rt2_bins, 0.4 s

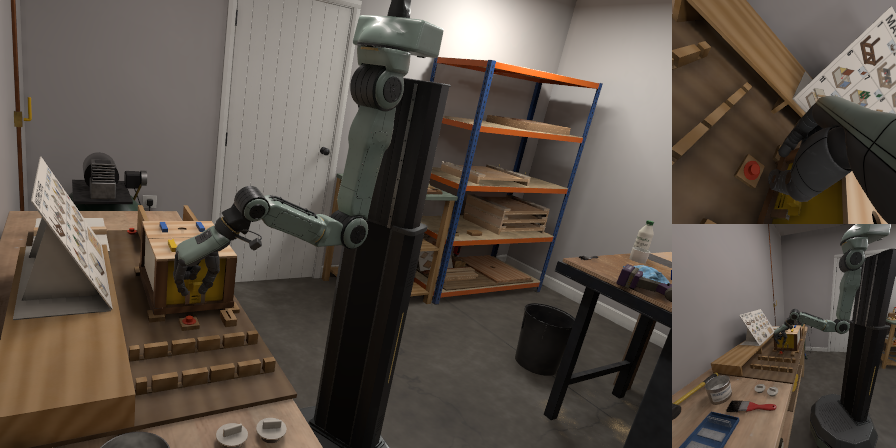R 518 -171 117, -8 -15 -99, 89 -46 -1, 11, tips 20 35 148, 21 77 150, 8 53 89, -13 48 79. Base. Camera 1266 690 679, -81 -51 -29, -57 81 15

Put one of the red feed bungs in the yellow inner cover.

0 129 128 97 128 128 128 236 128 129 128 128 129 128 128 128 128 128 128 128 128 128 128
